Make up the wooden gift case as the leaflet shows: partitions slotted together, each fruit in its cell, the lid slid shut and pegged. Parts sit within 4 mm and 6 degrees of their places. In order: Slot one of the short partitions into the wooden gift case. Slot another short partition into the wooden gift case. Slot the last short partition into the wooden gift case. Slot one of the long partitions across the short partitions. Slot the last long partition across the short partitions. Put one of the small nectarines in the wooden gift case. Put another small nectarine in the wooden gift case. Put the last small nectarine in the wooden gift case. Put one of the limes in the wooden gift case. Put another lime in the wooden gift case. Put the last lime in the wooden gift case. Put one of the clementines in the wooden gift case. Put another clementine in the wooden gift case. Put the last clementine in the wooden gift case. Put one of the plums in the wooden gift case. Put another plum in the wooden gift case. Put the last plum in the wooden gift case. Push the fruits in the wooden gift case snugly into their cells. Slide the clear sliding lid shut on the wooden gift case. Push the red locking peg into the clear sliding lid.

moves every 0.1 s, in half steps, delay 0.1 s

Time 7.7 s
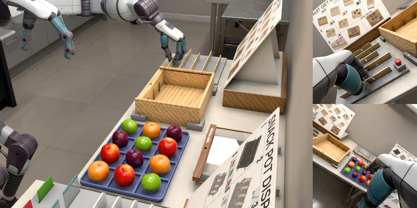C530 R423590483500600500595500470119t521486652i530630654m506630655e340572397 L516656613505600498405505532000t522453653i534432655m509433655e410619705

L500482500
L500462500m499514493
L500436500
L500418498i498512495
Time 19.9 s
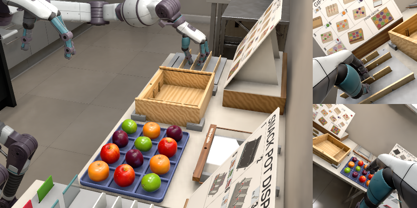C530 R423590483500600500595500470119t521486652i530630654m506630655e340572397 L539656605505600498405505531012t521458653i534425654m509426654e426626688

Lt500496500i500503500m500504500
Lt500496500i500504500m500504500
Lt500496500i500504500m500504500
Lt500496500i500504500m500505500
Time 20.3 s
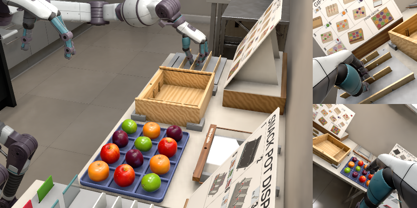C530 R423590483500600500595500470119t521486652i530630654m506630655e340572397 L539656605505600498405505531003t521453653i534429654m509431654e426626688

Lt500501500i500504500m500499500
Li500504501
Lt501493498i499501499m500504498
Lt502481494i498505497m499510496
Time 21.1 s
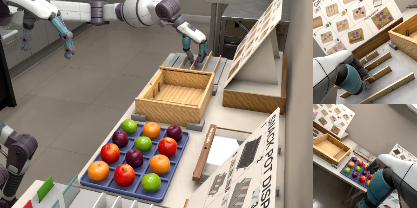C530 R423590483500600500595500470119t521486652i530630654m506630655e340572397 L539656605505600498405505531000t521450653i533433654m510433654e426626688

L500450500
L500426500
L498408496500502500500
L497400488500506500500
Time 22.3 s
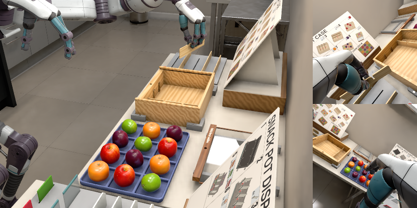C530 R423590483500600499595500470119t521486652i530630654m506630655e340572397 L533629586504600497425505566000t521450653i533432654m509433654e436619678

L480496437500538500500
L482496437498538502500e525500460
L480498439498538502500
L480496437500538500500
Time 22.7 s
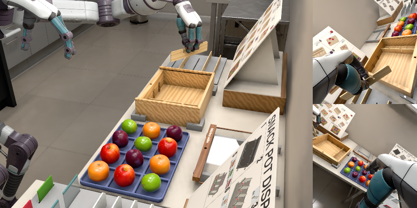C530 R423590483500600499595500470119t521486652i530630654m506630655e340572397 L529628573503600496446505584000t521450653i533432654m509433654e441620670

L482498437500536500500t503475489
L482496437500536500500
L480498437500538502500
L480498437500538502500
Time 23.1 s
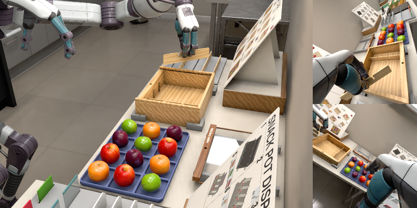C530 R423590483500600499595500470119t521486652i530630654m506630655e340572397 L525628560502600495471505595000t521450653i533432654m509433654e446621659

L480498437500538500500
L482496437500538500500e524488437
L482496437500538500500
L480496439500538500500
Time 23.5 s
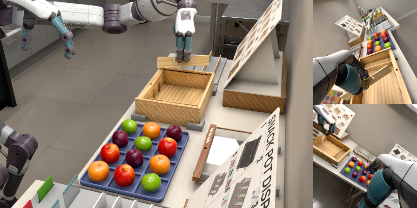C530 R423590483500600499595500470119t521486652i530630654m506630655e340572397 L521627546500600494499506600000t521450653i533432654m509433654e452620646

L480504439502536500500
L482514441502534500500
L487526455500526500500
L495536480500514500500t502475489
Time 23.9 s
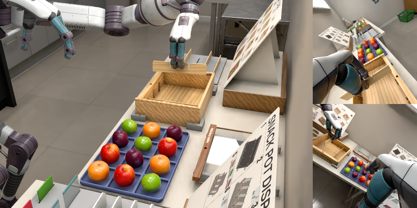C530 R423590483500600499595500470119t521486652i530630654m506630655e340572397 L516628533499600495526505597000t521450653i533432654m509433654e455619631

L500532496
L500516502
hold
L500500500
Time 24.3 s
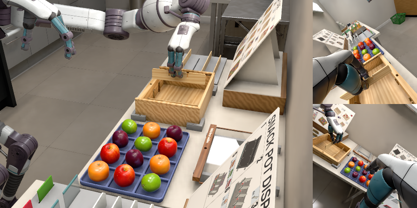C530 R423590483500600499595500470119t521486652i530630654m506630655e340572397 L516634530498600495532505595000t521450653i533432654m509433654e455621628

hold
hold
L502506502500502500500
L504510504498504500500
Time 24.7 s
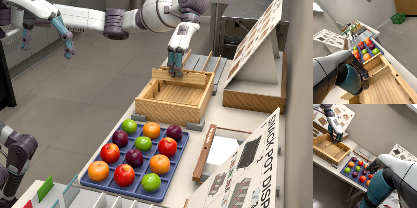C530 R423590483500600500595500470119t521486652i530630654m506630655e340572397 L516634530499600495532505595000t521450653i533432654m509433654e455621629

L504512504498504500500
L504510502500504500500t501475490m499515492
L502516500
L500522500500502500500e498504504
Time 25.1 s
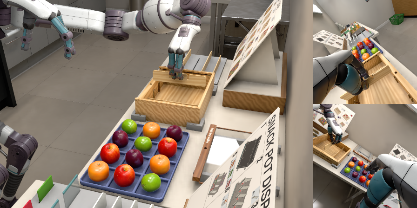C530 R423590483500600500595500470119t521486652i530630654m506630655e340572397 L517636531498600494534506594000t521450653i533432654m509433654e455622628

L500526500
L500522502
L500516500
hold
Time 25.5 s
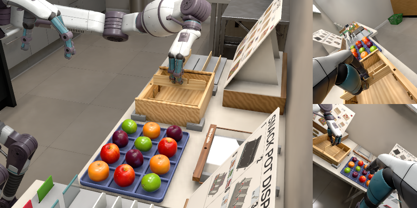C530 R423590483500600500595500470119t521486652i530630654m506630655e339572397 L517641531498600494535506593000t521450653i533432654m510434654e455624629

hold
hold
L500512500
L500526500
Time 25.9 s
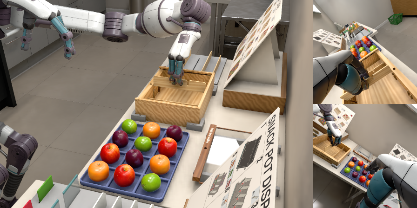C530 R423590483500600500595500470119t521486652i530630654m506630655e339572397 L517642531498600494535506593000t521450653i533432654m510434654e455624629

L500536500
L500536500
L500540500
L500540500
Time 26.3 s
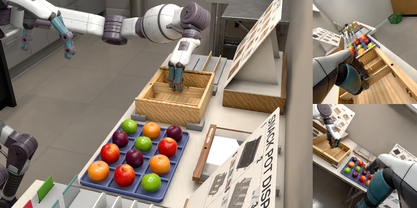C530 R423590483500600500595500470119t521486652i530630654m506630655e339572397 L517649531498600494535506593000t521450653i533432654m510434654e454628629

L500534500
L498528500
L498518500
L500506500t501475490i499511496
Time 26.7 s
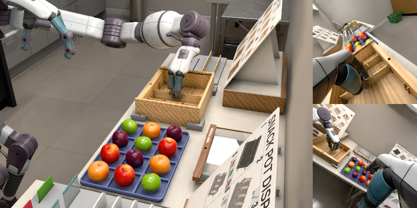C530 R423590483500600500595500470119t521486652i530630654m506630655e339572397 L516656531498600494535506593000t521450653i533433654m510434654e452632630

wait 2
Lt501481493i498508497m498511494
Lt500493498i499503499m499504498
Lt499500500i499500500m500499500
Lt500501500i500499500
Li500499500m500499500
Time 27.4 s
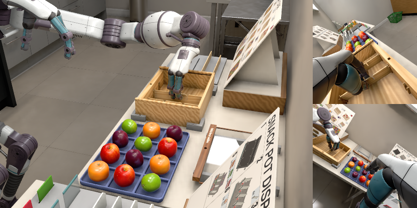C530 R422590483500600500595500470119t521486652i530630654m506630655e339572397 L516656531498600494535506593000t521452653i534432654m510432654e452632630

Lt500500499i500499500
Lt500502500i500497500m500497500
Lt500507500i500492500m500492500
Lt500508500i500493500m500492500
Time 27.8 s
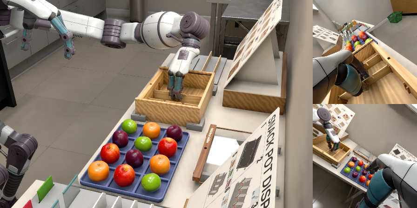C530 R423590483500600500595500470119t521486652i530630654m506630655e340572397 L516656531498600494535506593004t521454653i534429654m510430654e452632630

Lt500505500i500496500m499495500
hold
Li500501500
L500496500
L500478500
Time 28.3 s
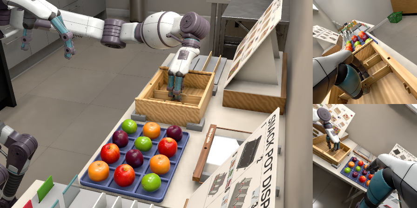C530 R423590483500600500595500470119t521486652i530630654m506630655e339572397 L516656531498600494535506593016t521460653i534424654m509424654e452632630

L500456500e508474503
L500428500
L502412506500498500500
L513418521500486500500
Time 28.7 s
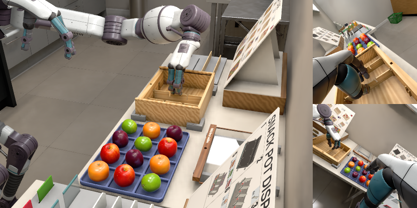C530 R423590483500600500595500470119t521486652i530630654m506630655e340572397 L517648531498600494535506593016t521460653i534425654m509424654e454627630

L524442538500474500500
L533470550500466500500
L536488555500462500500
L536498555500462500500e486498557
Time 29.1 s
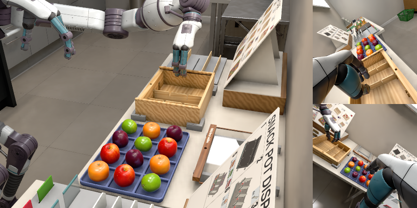C530 R422590483500600500595500470119t521486652i530630654m506630655e340572397 L521634538500600495519505598016t521460653i534425654m509424654e454622635

L536498555498462500500e486496555
L536498555498462500500
L536498557500462500500
L536498555500462500500
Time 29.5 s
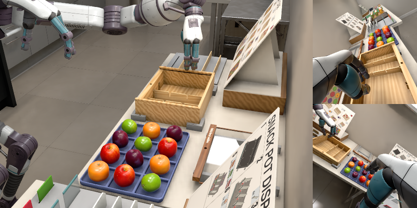C530 R423590483500600500595500470119t521486652i530630654m506630655e339572397 L529634549500600494491506599016t521460653i534425654m509424654e451622646

L536496555500462498500
L536496555500462498500
L536496555500462500500
L534498554500464500500e488492535
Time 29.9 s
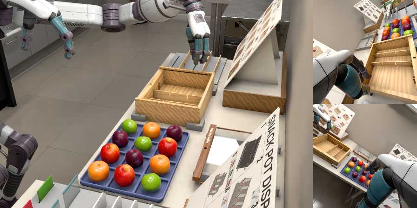C530 R423590483500600500595500470119t521486652i530630654m506630655e339572397 L537633561502600495464505593016t521460653i534425654m509424654e448621655

L536498555500462498500e488490535
L536496555500462498500e488488533
L536496555500462500500e488492527
L534498554500462500500
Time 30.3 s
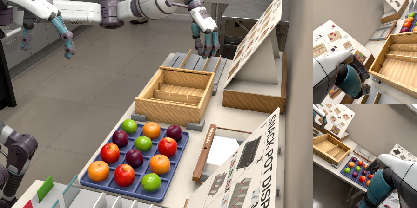C530 R423590483500600500595500470119t521486652i530630654m506630655e340572397 L545633573503600496440505580016t521460653i534425654m509424654e446619661

L536496555500462498500
L536496555500462498500
L536498555500462500500
L536500555500462500500
